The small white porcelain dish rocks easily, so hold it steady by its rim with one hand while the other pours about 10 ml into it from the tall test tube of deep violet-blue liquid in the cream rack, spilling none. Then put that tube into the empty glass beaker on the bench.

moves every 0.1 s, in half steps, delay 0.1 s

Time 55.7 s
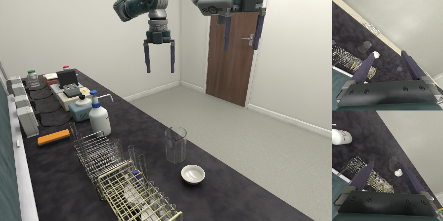C527 R494550430500600500599500487080e461494474 L560528411500600500599500487080e616474415

hold
L500502500
R500498500e499506498 L500508500e500508500
Re497512497 L500518500e500518500
Re496518495 L500526500e500528500
Re496522493 L500532500e500532500
Re497528490 L500536500e500536500
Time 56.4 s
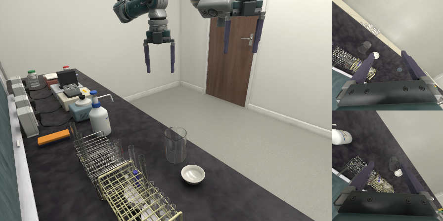C527 R494549430500600500599500487080e460497473 L560532411500600500599500487080e616479415

Re497530490 L500540500e500540500
Re496530489 L500540500e500540500
R500500500e496528489 L500538500e500538500
Re499526490 L500534500e500536500
R500500500e500520492 L500526500e500528500
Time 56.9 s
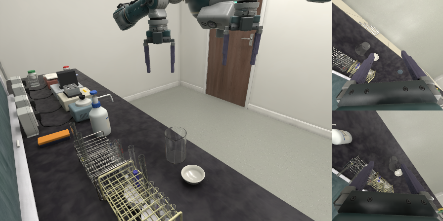C527 R494549430500600500599500487080e459504471 L560542411500600500599500487080e616488415

Re500516494 L500520500e500520500
R500502500 L500512500
hold
hold
hold
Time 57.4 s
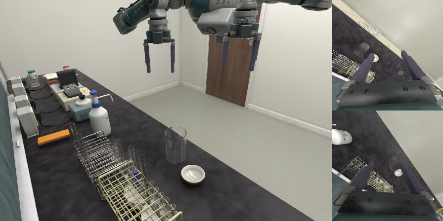C527 R494549430500600500599500487080e459506470 L560545411500600500599500487080e616491415

R498496486496504501500e498494494 L494502495501494504500
R493488471489508505491e498486486 L489504493504488507493
R486476448482514510500e497478478 L483504486507480510500
R483468430476518511485e501474470 L476506482511472515488
R481464418473520513500e504472465 L471508480512468517500
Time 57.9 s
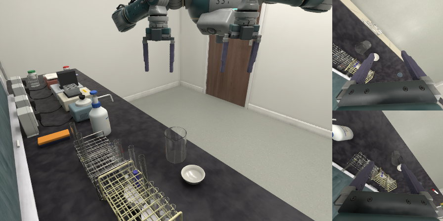C527 R492545420494599489598503478080e459502465 L557546409492600504600507501080e616493415

R480464416471520515478e504472465 L470508478512468519484
R478462417471520515500e508472464 L470508478510468520500
R478460415469522516490e513478462 L470508476510466520495
R479462419471522515500 L470508478512466517500
R479462419469520516493 L470506476512466519495
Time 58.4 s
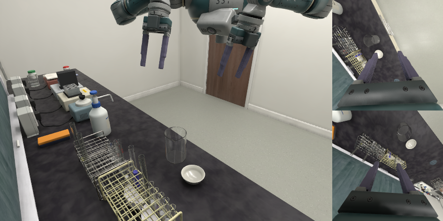C527 R487536399477592468591508459052e462497455 L550548403474596510593522531059e617497416

R479460419469520516500 L470506476512466519500
R479460419471520513494 L471506475510466518495
R479460419471520513500 L471506475510468518500
R478460421469522516495 L471506475512468519495
R479462425471520515500 L471506475512466519500
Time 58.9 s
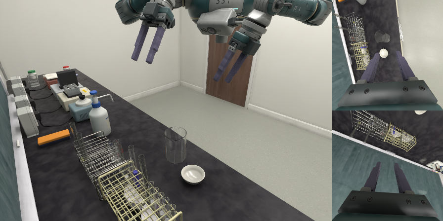C527 R482526379459578452581506441034e470496446 L542550397456589509575531558044e617502417

R481464433474518512500 L470506476512466519495
R487474450481512508500 L471506473510466520500
R492484469487508506500 L471506473510466520495
R497492484 L471506473512466517500
R499498496497500503497 L471504473512468517496
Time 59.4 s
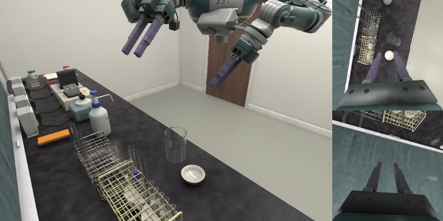C527 R479520367449567446574503433034e475495440 L535551390440580502548534581034e617507419

R500500500 L473504473512468519500
R501502502500500500500 L473506475510466520495
R500500500 L473506475510468518500
L476504476509472516500
L484502482507480510500
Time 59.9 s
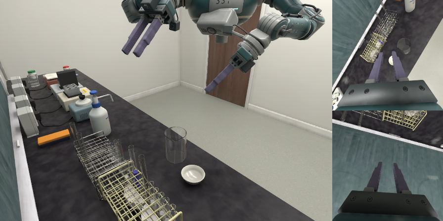C527 R478520367448567446574503433031e475495441 L528553384429570492519531593025e615512422

L490502488504486507500
hold
L497502499501498502500
hold
hold
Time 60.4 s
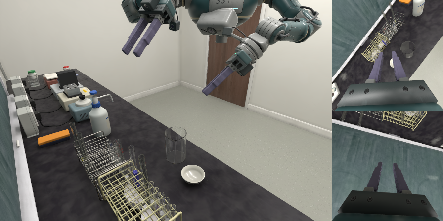C527 R478520367448567446574503433031e475495441 L526553382427568489512529595025e614513422

hold
R500502500
R500508500e498504501 L500508500e503502497
R500518500e498514501 L500518500e503514497
R500528500e498526501 L502528499e502526499
R500538500e500536500 L500536500e500536500
R500546500e498542501 L500546500e500542500
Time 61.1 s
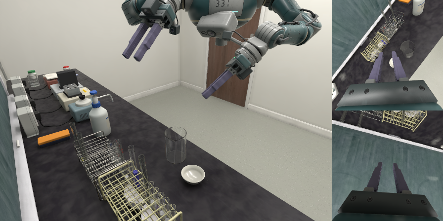C527 R478524367448567446574503433031e475499441 L527557382427568489512529595025e615518422

R500552500e499548503 L500554500e499550503
R500554500e501550502 L500554500e499550503
R500548500e500548500 L500548500e501546502
R500542500e500544500 L500542500e502544499
R500544500e500546500 L500546500e500546500
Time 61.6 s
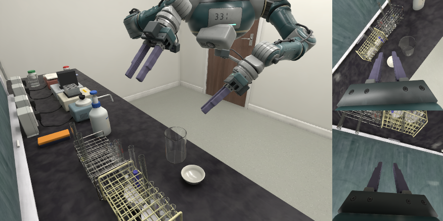C527 R478537367448567446574503433031e475511441 L527570382427568489513529595025e614530422

R500548500e500546500 L500548500e500546500
R500546500e500546500 L500546500e500546500
R500544500e500546500 L500542500e500546500
R500544500e500546500 L500544500e500546500
R500548500e500546500 L500548500e500546500
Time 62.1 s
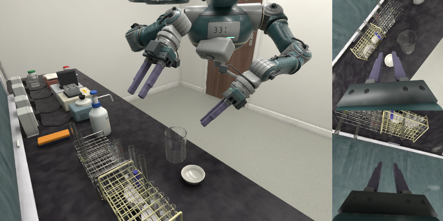C527 R478548367448567446574503433031e475523441 L527582382427568489513529595025e614542422

R500546500e500544500 L500546500e500544500
R500542500e500542500 L500542500e500542500
R500538500e500540500 L500540500e502540499
R500542500e500544500 L500542500e500544500
R500544500e500544500 L500544500e500544500
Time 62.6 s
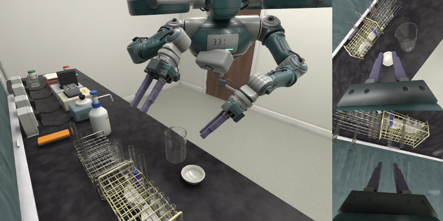C527 R478560367448567446574503433031e475534441 L527593382427568489513529595025e615553422

R500546500e500546500 L500546500e500546500
R500546500e500546500 L500546500e500546500
R500544500e500544500 L502544499e500546500
R500544500e500544500 L500544500e500544500
R500542500e500544500 L500542500e500542500
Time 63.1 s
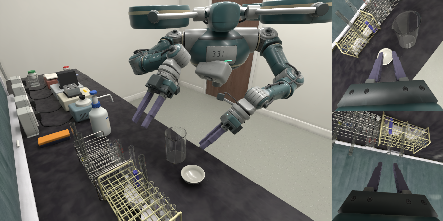C527 R479571367448567446574503433031e475546441 L527604382427568489513529595025e614564422

R500542500e500542500 L499542498e500542500
R500544500e500544500 L500544500e500544500
R500542500e500542500 L500542500e502544499
R500534500e499540498 L500534500e503540497
R500524500e499530498 L500524500e503532497
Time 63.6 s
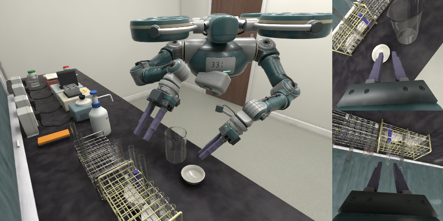C527 R479582367448567446574503433031e475557441 L527615382427568489513529595025e615575422

R500514500e500518500 L500514500
hold
hold
hold
hold
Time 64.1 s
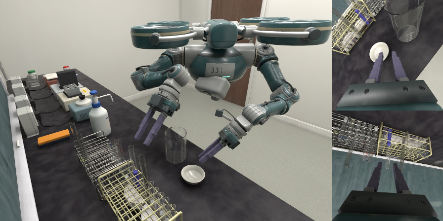C527 R478584367448567446574503433031e475559441 L527618382427568489513529595025e615577422

R494508494 L494506500
R486518488 L487512500
R476530478 L479520498
R470536472498500501500 L474526498500498500500
R469538468 L472526496
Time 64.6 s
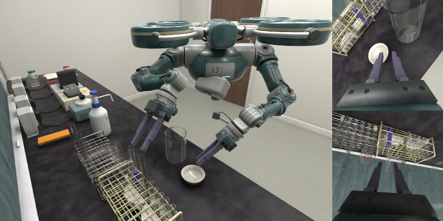C527 R474590363448566446574502432031e475560441 L523621382427568489512529595025e610578422

R472536471 L474524496
R481526479 L480518498
R488518487 L489512499
L496504499
hold
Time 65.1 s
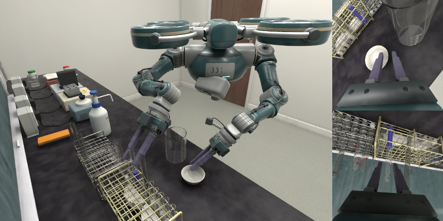C527 R470596358448566446574502433031e476562440 L518625381427568489512529595025e605579423

R500500500 L499500498
R500500500500500500481 L500500500500500500475
L500500500
R500500500
hold
hold
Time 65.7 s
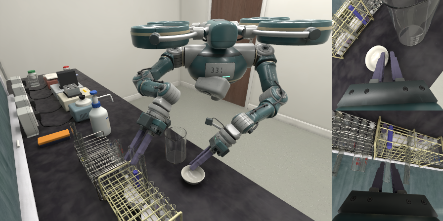C527 R470595358448566446574502433016e476562440 L518625381427568488512529595005e605579423

hold
hold
hold
hold
hold
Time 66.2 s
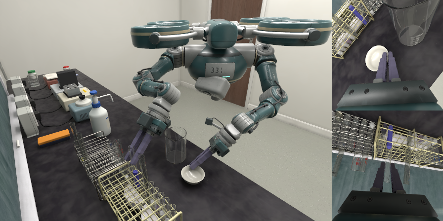C527 R470595358448566446574502433016e476562440 L518625381427568488512529595004e605579423

hold
R500484500
R499464498
R499434496
R501412497
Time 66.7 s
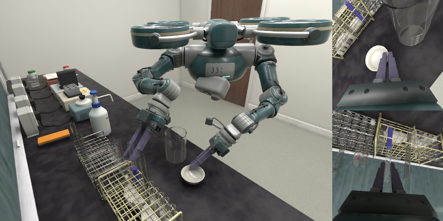C527 R470589358448566446574502433016e477559439 L518625381427568488512529595004e605579423

R504400499499502498500
R509402503499504496500
R532422522499512490500e514452485
R554452538499520482500e522468483
R557486535499526477500e526486484
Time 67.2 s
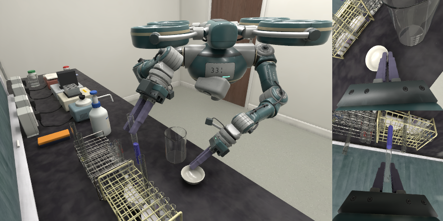C527 R475568362449569449569497427016e480549436 L518625381427568488512529595004e605579423

R548514521499528475500
R538530507499528475500
R534536500499526475500
R531536499499524475500
R531536499499526475500
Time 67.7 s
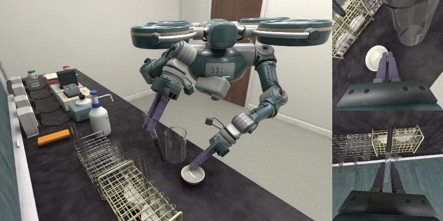C527 R486574364455580460548483414016e487550432 L518625381427568488512529595004e605579423

R531536499499526475500
R530536497499526475500
R530536497497524476500
R533536498497526476500
R533534498499526475500
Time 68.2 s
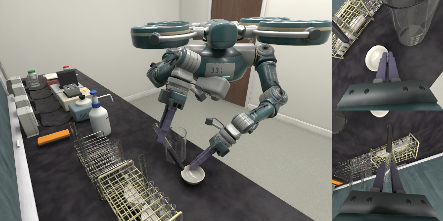C527 R494583364465588468522474406016e494552429 L518625381427568488512529595004e605579423

R532534496499526475500
R532534496499524475500
R534534496497526476500
R534534496499526475500
R532534496499526477500
